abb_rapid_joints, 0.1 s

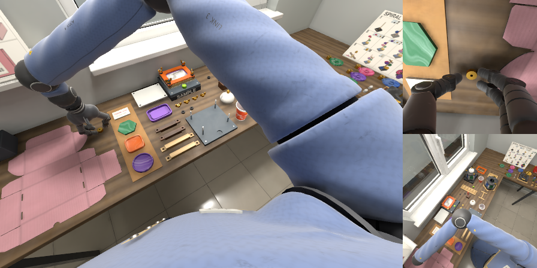R joints 105 -19 -116 84 -59 3 82, 671 398 35, 22 10 -97, -39 92 0, 32, tips 0 -28 176, 15 26 178, -15 26 178. Torso joints 605. Base. Camera 126 -13 649, 55 -11 -83, -19 -98 0
MoveAbsJ [104.9,-18.6,-115.5,84.2,-58.8,2.7,81.7], vmax, fine, tool0;
g_MoveTo 31.8;
Set_thumb [0.0,-28.0,176.3];
Set_index [15.2,26.2,178.3];
Set_middle [-15.2,26.3,177.9];
Set_torso [605.3];
Set_base [0.0,0.0,0.0];

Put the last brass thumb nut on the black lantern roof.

MoveAbsJ [104.5,-18.6,-115.8,84.1,-58.6,2.4,81.6], vmax, fine, tool0;
Set_thumb [0.0,-28.1,176.2];
Set_index [15.2,26.3,178.3];
Set_middle [-15.2,26.1,177.9];
